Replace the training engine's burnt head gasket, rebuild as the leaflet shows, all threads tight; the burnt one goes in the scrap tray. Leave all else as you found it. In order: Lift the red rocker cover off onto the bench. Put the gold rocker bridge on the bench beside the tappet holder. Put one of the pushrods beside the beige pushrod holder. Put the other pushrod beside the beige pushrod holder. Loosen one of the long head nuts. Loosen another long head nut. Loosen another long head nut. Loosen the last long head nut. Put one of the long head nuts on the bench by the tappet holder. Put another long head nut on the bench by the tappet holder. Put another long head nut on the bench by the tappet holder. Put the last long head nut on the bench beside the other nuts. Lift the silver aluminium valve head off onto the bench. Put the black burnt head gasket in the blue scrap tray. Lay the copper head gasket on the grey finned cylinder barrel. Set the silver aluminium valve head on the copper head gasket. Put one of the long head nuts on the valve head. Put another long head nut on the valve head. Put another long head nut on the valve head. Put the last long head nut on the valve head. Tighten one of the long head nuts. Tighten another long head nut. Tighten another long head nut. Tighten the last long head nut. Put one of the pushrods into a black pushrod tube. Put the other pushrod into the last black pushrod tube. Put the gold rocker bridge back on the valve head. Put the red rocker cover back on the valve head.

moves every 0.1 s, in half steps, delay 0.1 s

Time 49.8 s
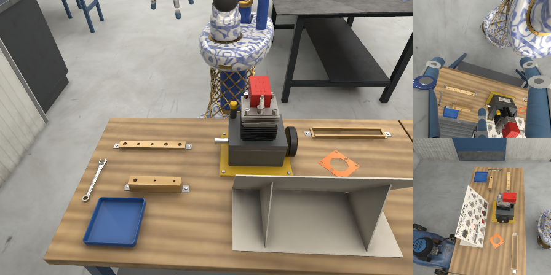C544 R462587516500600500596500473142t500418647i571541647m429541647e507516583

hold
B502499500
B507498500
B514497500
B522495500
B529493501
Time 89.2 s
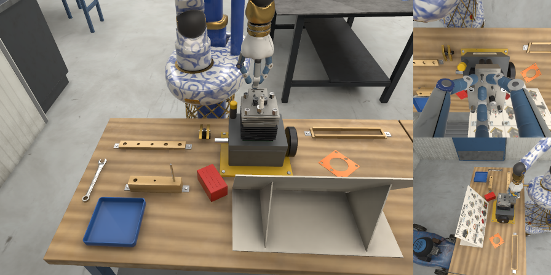C544 R526615430500600500584500445018t500483646i515508646m485509646e485517491

R500516500
hold
hold
hold
Rt500504500i496498500m503498500
hold
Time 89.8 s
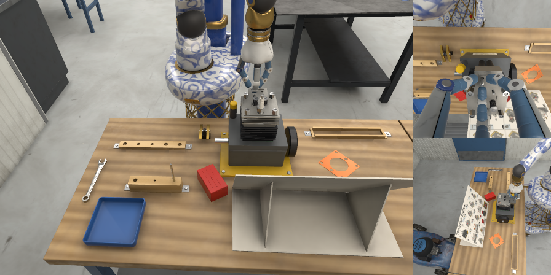C544 R526617430500600500584500445018t500483646i515508646m485509646e485517490

Ri496498500m503498500
Rt500504500i496498500m504498500
Ri496498500m504498500
Rt500504500i496498500m504498500
Rt500504500i496498500m504498500
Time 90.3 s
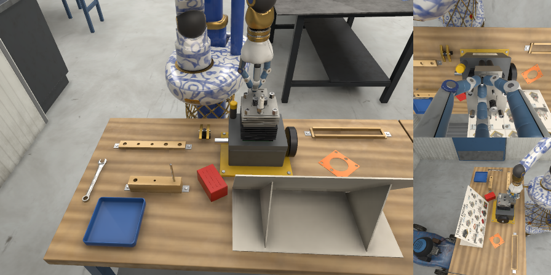C544 R526617430500600500584500445005t500489646i509505647m491506646e485517490

Rt500504500m502499500
Rt500503498i494497496m505497496
Rt500507495i488493492m512493492
Rt500511493i484490488m516490489
Ri485491490m515491490
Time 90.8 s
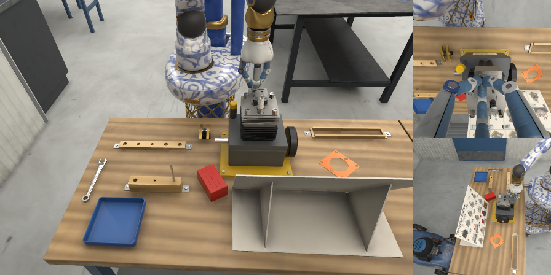C544 R526617430500600500584500445001t500491646i507504646m492505646e485517490

hold
hold
R500490500
R500476500
R500454500
R500432500
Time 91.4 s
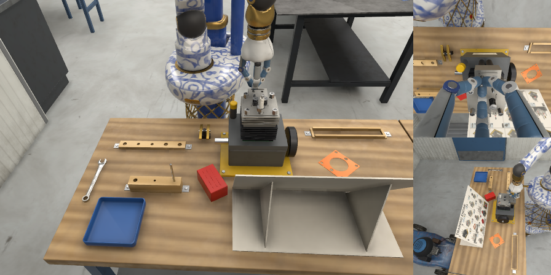C544 R526615430500600500584500445000t500491646i506503646m493504646e485517491

R498412499
R500400500
R499404502
R498416499
R488442492
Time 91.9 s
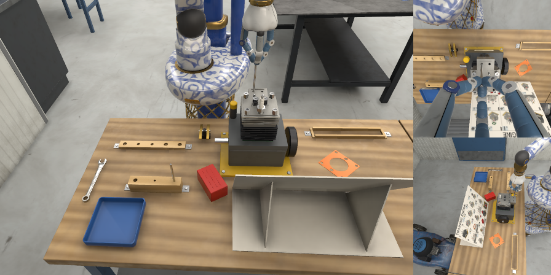C544 R526593430501600500584499445000t500491646i506503646m493504646e483516498

R477470485
R460502474
R445528464
R431546455
R424552452
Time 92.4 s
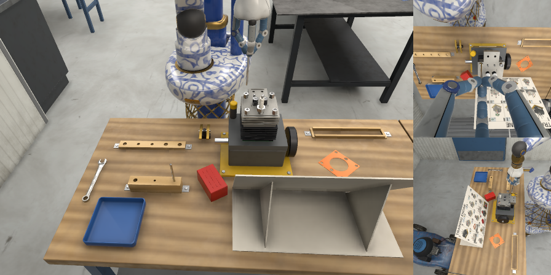C544 R516589424501600500584500445000t500491646i506503646m493504646e482516496

R420552450
R419552449
R419554449
R419554449
R419554449
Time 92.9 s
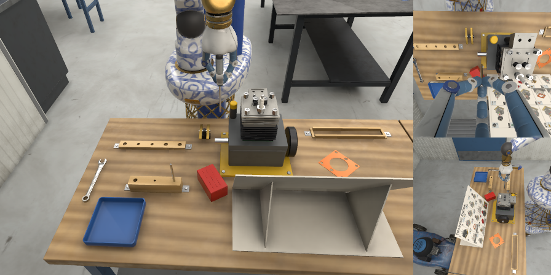C544 R497602412501600501584500445000t500491646i506503646m493504646e479518488

R419554449497500501500
R420554450
R421552448
R420552447
R420554447
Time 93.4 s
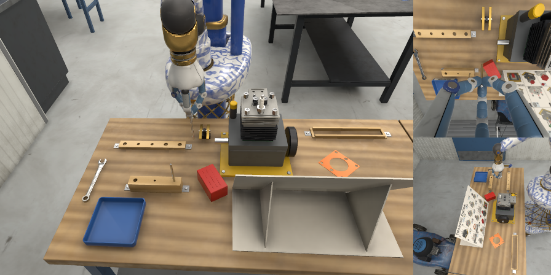C544 R476616399501600501584500446000t500491646i506503646m493504646e474523474

R419554449
R420552450
R430546454
R443538463
R460526474t500511494i486492491m514490491
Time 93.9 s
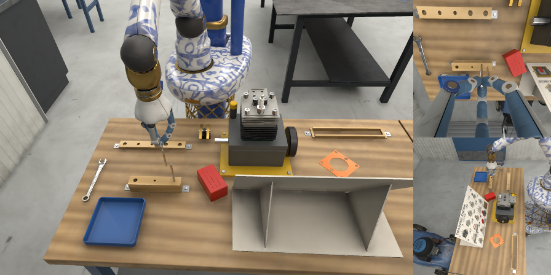C544 R456630386500600501584500446000t500491646i506503646m493504646e465533459

R475516484
R488508492
hold
hold
hold
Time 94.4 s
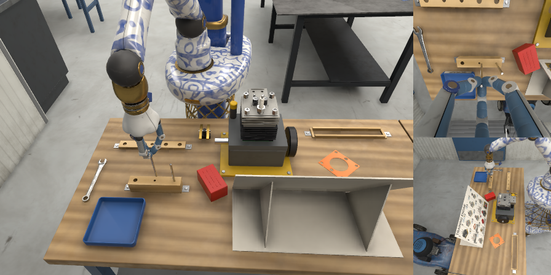C544 R450634382500600500584500446000t500491646i506503646m492504646e462537455

R500502500
R497506498
R495508497
R495508497
R494510498
R494510498
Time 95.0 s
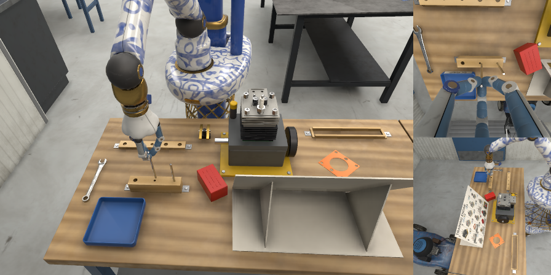C544 R449636381500600500584500446000t500491646i506503646m492504646e462538453

R494510498
R497508498
R498508499
R500508500
R502508501
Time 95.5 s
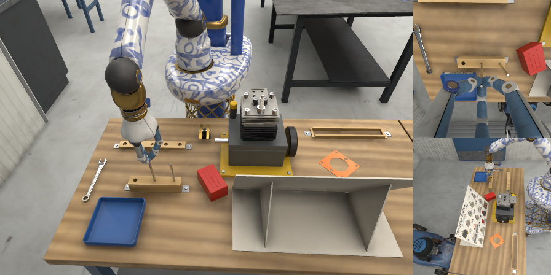C544 R448638381500600500584500446000t500491646i506503646m492504646e461539453

R502508501
R500506500
hold
hold
R499506502
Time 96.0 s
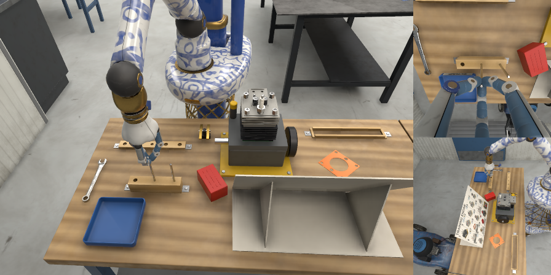C544 R448640381500600500584500446000t500491646i506503646m492504646e461540452

R499514502t499512493i487492491m514491490
R498520503
R498522503
R499522502
R500520500
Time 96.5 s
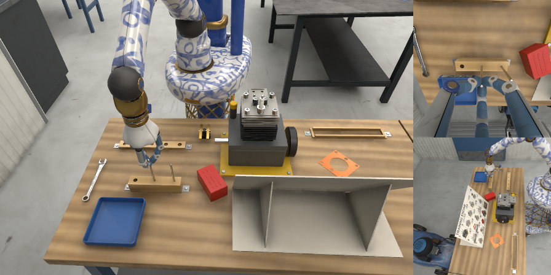C544 R448644381500600500584500446000t500491645i506503646m493504646e460541451

R500516500
R500512500
hold
hold
hold
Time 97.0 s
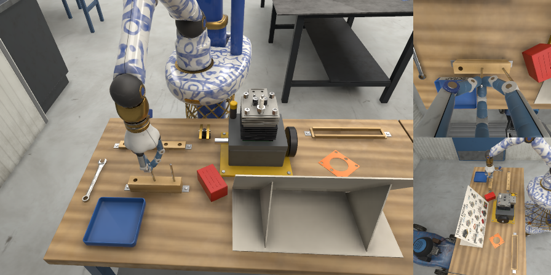C544 R448648381500600500584500446000t500491645i506503646m493504646e460542450

Rt499511494i488493492m513491491
Rt500500501i498498499m504497498
Rt500475508i520511507m480511507
Rt500449507i542525507m453527506
Rt500441501i556533501m449530503
Rt500458496i542525497m457525496
Rt500475494i529517493m473516493
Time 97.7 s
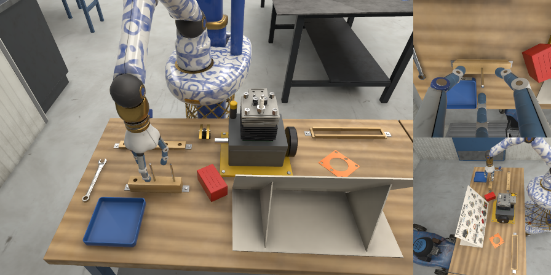C544 R448648381500600500584500446086t500445654i542524654m456525654e460542450

Rt500487496
Rt500492497
Rt500495498
Rt500502499i500500499m501500499
R508496503500504500500t500506500i496498500m504498500
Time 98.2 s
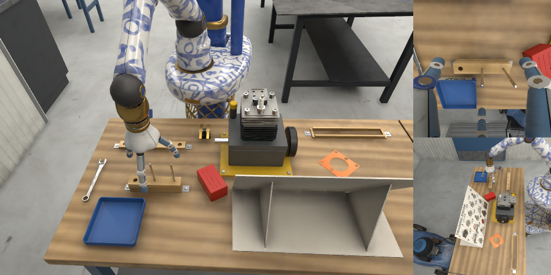C544 R448648381500600500584500446142t500418647i570540647m429540647e460542450

R517492507500508500500t500506500m504498500
R537482512500516500500t500503501i497499501m503498501
R556472520500524500500t500517503i478488504m522487504
R576462526500530500500t500501500i499499500m502499500
R587456531501534498500t500514502i480488502m521488502
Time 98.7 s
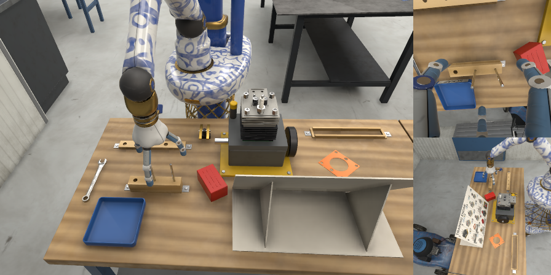C544 R457643385500600500576500435117t500432649i557533650m443533649e467536454

R593454533501538498500t500492498i510505497m490506497
R595454534501538498500t500493498i509505497
R595452534503538499500
R595452534503538499500
R595454534503538499500
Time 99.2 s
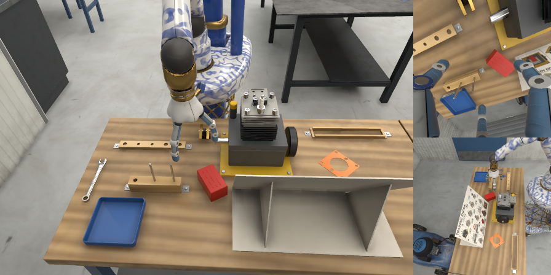C544 R479632392500600499552499415131t500426647i563536647m437537647e477529463

R595454534501538498500
R595454531501538498500
R593454533501540498500
R592456531503538499500
R587458531503536499500
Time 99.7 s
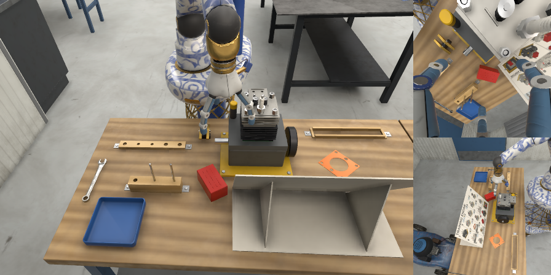C544 R503620401500600499519499402135t500424646i565538647m435538647e486523473

R573466524500528500500
R555478519500522500500
R533500512501514498500
R520520506501508498500
R508530503
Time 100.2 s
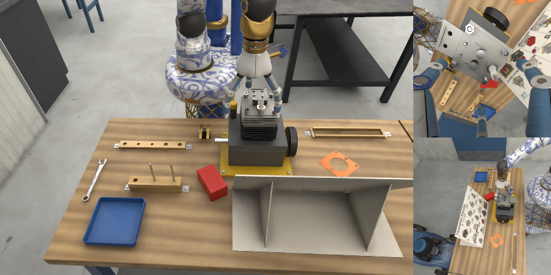C544 R520614407500600499496499400135t500424646i565538647m435538647e491522477

R503528502
R499518502
hold
hold
hold
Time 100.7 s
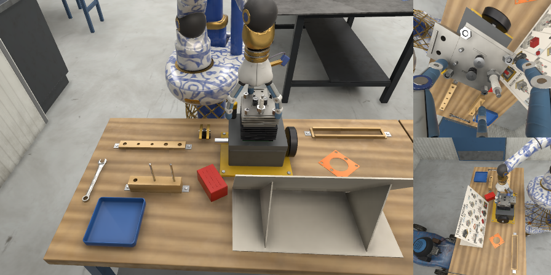C544 R521619407500600500494500400135t500424646i565538647m435538647e492523476

R492500495
R480500487
R472498477
R468498469
R470500466t500507502
R479500467t500514505
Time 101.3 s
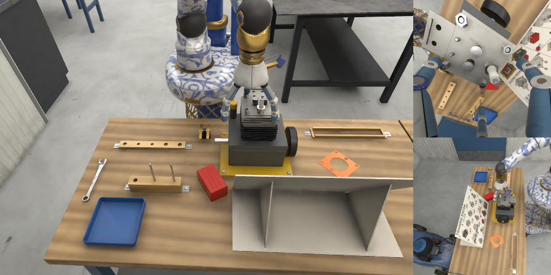C544 R518619404500600500494500400142t500413643i565538647m435538647e491524474

R500502481t500520507
R519504500t500516505
R526500522t500502500
R530498531t500496499
R525498531t500494498
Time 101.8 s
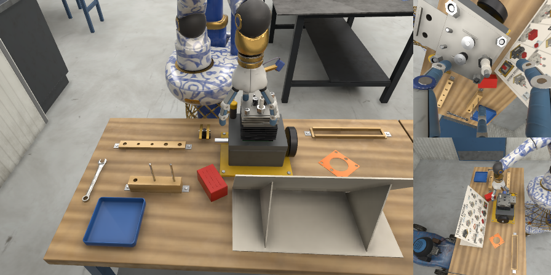C544 R518619402500600500494500400130t500431648i565538647m435538647e491525472

R515500529t500488498
R495500516t500487497
R482500495
R474498478t500500499
R469498470t500503501
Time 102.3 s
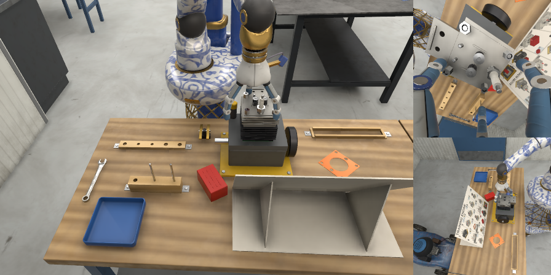C544 R520619406500600499494499400137t500421646i565538647m435538647e491523475

R471498467t500508502
R480500468t500515505
R502502479t500520506
R519504500t500516505
R526498522t500501501
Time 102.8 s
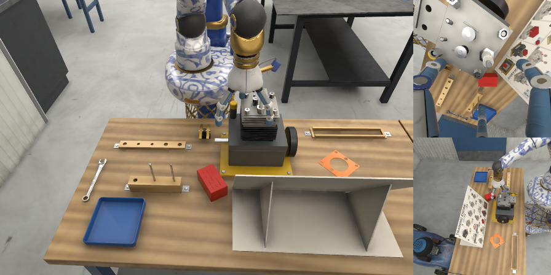C544 R515619400500600500495500400134t500425647i565538647m435538647e491525471

R530498531t500496499
R525500531t500493498
R516500530t500488497
R496498514t500486497
R482500495t500494498
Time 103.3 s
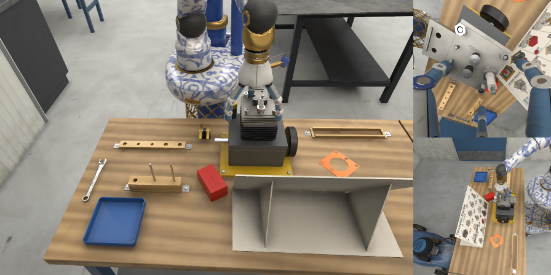C544 R521619406500600499494499400133t500427647i565538647m435538647e492524475

R474500478t500501500e501504491
R469500470
R471498467t500508503
R479500467t500515505
R499500480t500520507
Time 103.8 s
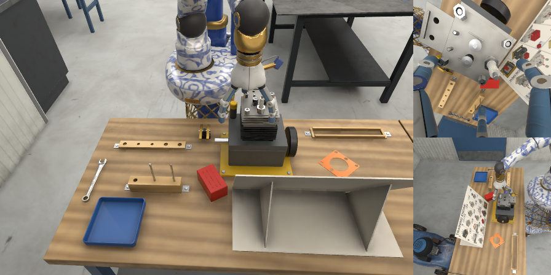C544 R515619402500600500494500400142t500411642i565538647m435538647e491525472

R521502502t500517505
R529498521t500502500
R530498531t500496499
R524500530t500493498
R515500529t500488498
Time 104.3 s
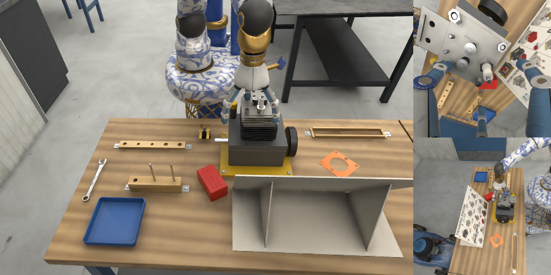C544 R520619404500600499494499400128t500435649i565538647m435538647e493524474

R495500516t500487497
R481500497t500494498
R474500478t500500499
R470498469t500503501
R470498466t500508503
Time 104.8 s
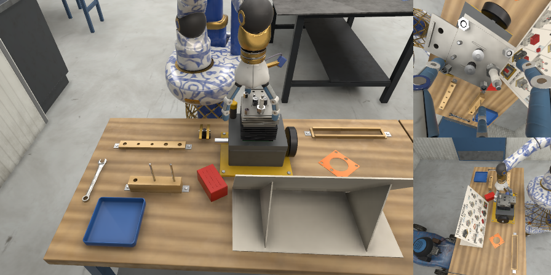C544 R519619405500600500494500400139t500417644i565538647m435538647e492524475

R479498467t500515505
R502500479t500520507
R521502502
R528500523t500501500
R530498531t500496499
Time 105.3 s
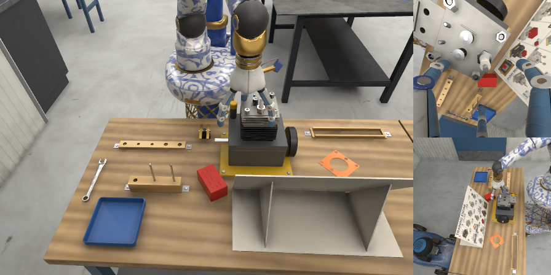C544 R516619400500600500494500400132t500429648i565538647m435538647e492525472

R524500533t500494498
R516500530t500489497
R504500519t500487497
hold
Rt500499500
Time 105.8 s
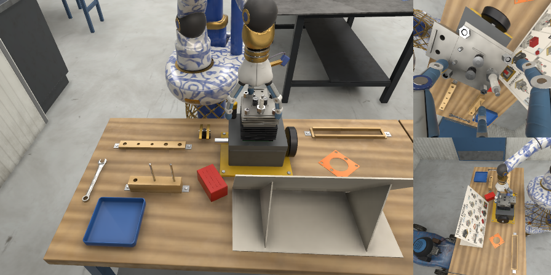C544 R521619407500600499494499400135t500424646i565538647m435538647e493523476

Rt500502501
R497498501t500503501
R491498496
R481498490
R474498478
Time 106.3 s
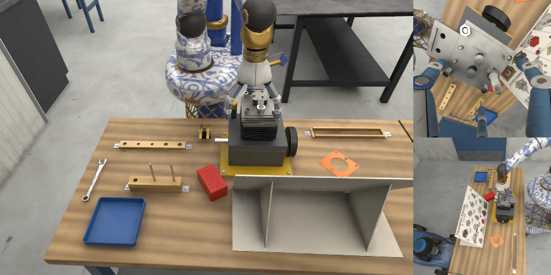C544 R520619406500600500494500400135t500424647i565538647m435538647e492523476

R468500469
R470500466t500506502
R479500467t500514504
R502500479t500520506
R521502502t500514504
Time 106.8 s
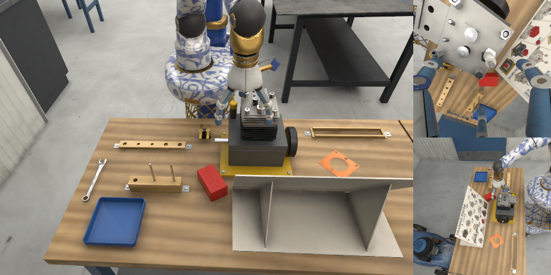C544 R514619400500600500494500400136t500422646i565538647m435538647e491525472

R526498522t500501501
R528498530t500496499
R524500533
R516502530t500489497
R496500517t500485497
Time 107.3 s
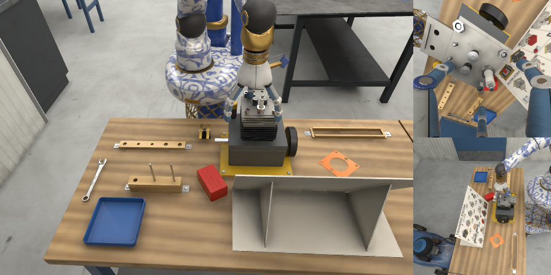C544 R521619405500600500494500400129t500432648i565538647m435538647e492524474

R481498497t500491498
R474500478t500499500
R470500469t500503501
R471500467t500508502
R480500468t500515505
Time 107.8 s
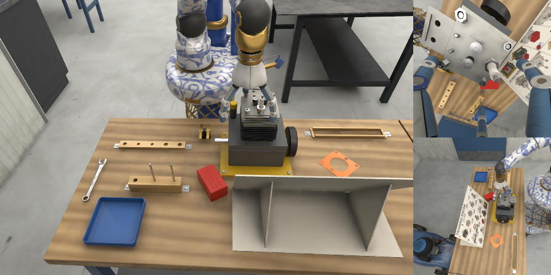C544 R516619403500600500494500400142t500410642i565538647m435538647e491524474

R500500481t500520506
R519500503t500513503
R526498522t500501500
R531500530t500496499
R525500531t500493499
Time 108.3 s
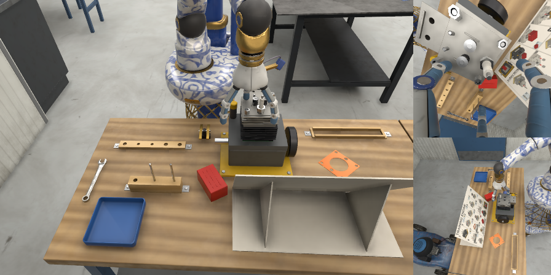C544 R519619403500600499494499400128t500434648i565538647m435538647e492524473

R516502530t500488498
R496500517t500486497
R481500497
R474500478t500500499
R470498469t500503501
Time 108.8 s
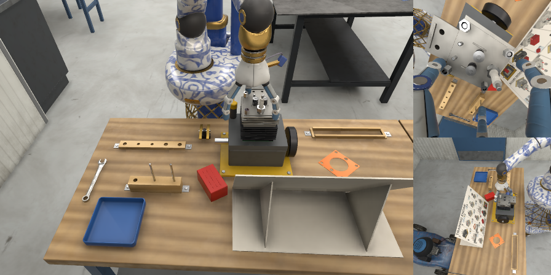C544 R519619405500600500494500400140t500417644i565538647m435538647e492524475

R471498467t500508503
R480500468t500515505
R500500481t500520507
R519502500t500514504
R526498522t500501500
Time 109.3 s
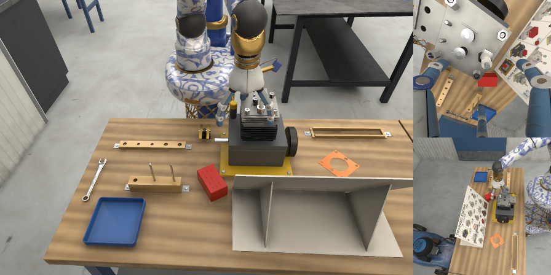C544 R516619400500600500494500400132t500429648i565538647m435538647e492525472

R530498531t500496499
R525500531
R516500530t500488497
R504500519t500489497
Rt500497499
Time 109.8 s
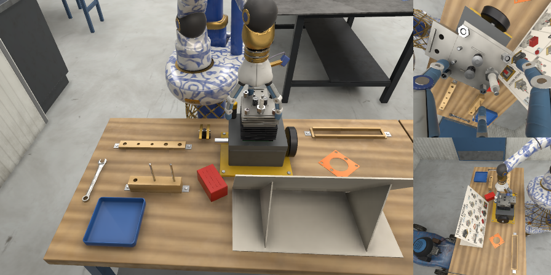C544 R521619407500600499494499400135t500425647i565538647m435538647e492523475

Rt500501500
R500498500
hold
hold
R500490500
R499478497
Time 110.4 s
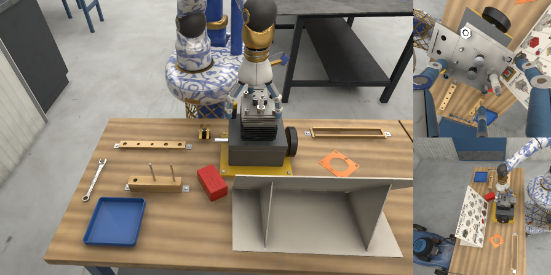C544 R521618407500600500494500400135t500424646i565538647m435538647e492523476

R500464488
R499458476
R497466450
R495482427
R496500423
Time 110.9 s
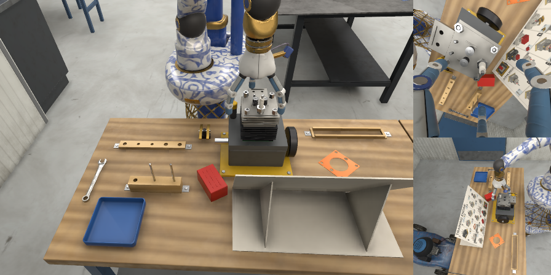C544 R521610400500600500494500400135t500424646i565538647m435538647e492524474

R497512436
R497526460500500500500
R499540480
R500540493
R500528500
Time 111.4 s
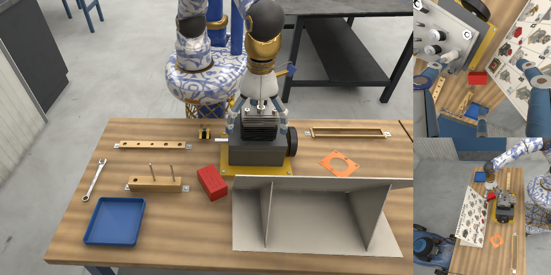C544 R520616388500600501494501400135t500424646i565538647m435538647e495532462

R499514502
hold
hold
hold
R489500495
R478500490
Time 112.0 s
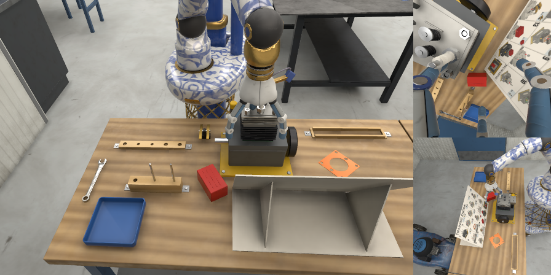C544 R520619388500600500494500400135t500424646i565538647m435538647e495532461

R470500480
R466500471t500502501
R468500465
R476498467t500514505
R499502483t500520507
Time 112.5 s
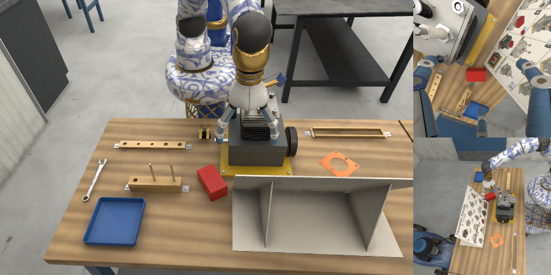C544 R513618383500600501494501400142t500413643i565538647m435538647e493534458

R519504503t500510503
R529498521t500500499
R531498530t500496499
R524500533
R516500530t500489498
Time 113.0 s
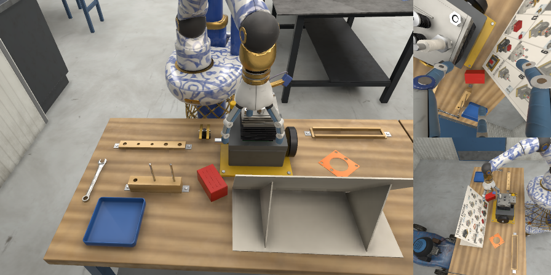C544 R518619385500600500494500400127t500436649i565538647m435538647e494534459

R496500517t500485497
R481498497t500491497
R474500478t500499500
R470500469t500503501
R471500467t500509503
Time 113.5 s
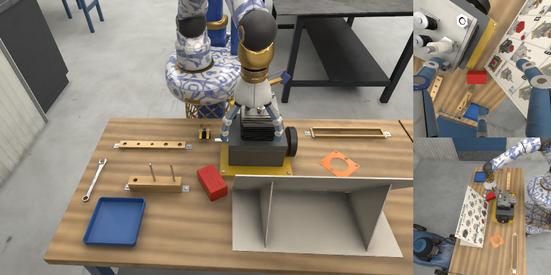C544 R517619386500600501494501400141t500414644i565538647m435538647e494533460

R478498469t500515505
R499502483t500521506
R521504502t500514503
R529498521t500501500
R530498531t500496499
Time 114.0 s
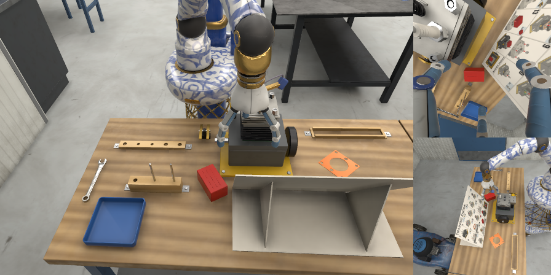C544 R516619382500600500494500400131t500430648i565538647m435538647e493535457

R524498533t500494499
R516500530t500487498
R496500514t500485497
R481500497
R474500478t500500499
